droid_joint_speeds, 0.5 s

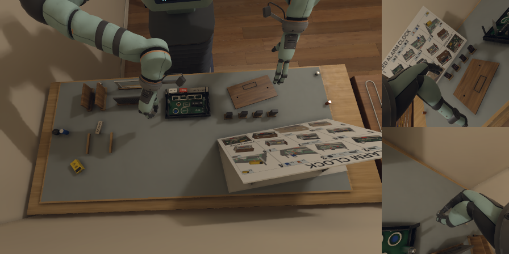R joints 126 47 -100 98 109 -104 146, 597 -99 110, 1 0 -100, 81 -59 1, 1, tips 13 30 104, 13 49 105, 6 38 53. L joints 81 113 -55 134 102 -67 67, 468 319 137, 0 0 -100, -100 9 0, 81, tips 13 22 97, 18 -100 98, 4 -101 99. Torso joints 125. Base. Camera 813 46 682, -27 -3 -96, 5 100 -5

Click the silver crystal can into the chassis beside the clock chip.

[0.01, -0.11, 0.13, 0.15, -0.10, 0.09, -0.18, 1.00, 0.000, 0.000, 0.000, 0.000, 0.000, 0.000, 0.000, 0.000, 0.000, 0.00, 0.00, 0.00, 0.00, 0.00, 0.00, 0.00, 0.01, 0.000, 0.000, 0.000, 0.000, 0.000, 0.000, 0.000, 0.000, 0.000, 0.000, 0.000, 0.000, 0.000]
